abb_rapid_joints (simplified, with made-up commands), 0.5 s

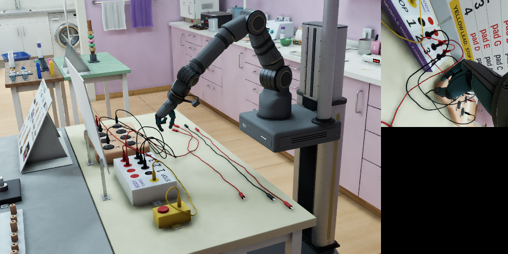R joints -15 22 -8 106 -35 28 25, 530 7 909, -13 -34 -93, 99 4 -16, 10, tips 13 23 104, 13 55 105, 6 36 62. Torso joints 520. Base. Camera 974 1468 1456, -33 -88 -34, -93 36 -4
MoveAbsJ [-14.7,22.4,-7.8,106.1,-34.5,28.1,25.2], v10, fine, tool0;
g_MoveTo 10.3;
Set_thumb [13.0,23.0,104.3];
Set_index [12.8,55.5,105.5];
Set_middle [5.7,36.4,62.0];
Set_torso [520.4];
Set_base [0.0,0.0,0.0];

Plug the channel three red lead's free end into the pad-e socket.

MoveAbsJ [16.4,13.1,-3.8,129.8,-40.2,-5.0,-6.7], v400, fine, tool0;
g_MoveTo 10.7;
Set_thumb [12.9,23.2,105.0];
Set_index [12.5,55.6,105.5];
Set_middle [5.6,36.7,61.9];
Set_base [-0.1,0.1,0.0];
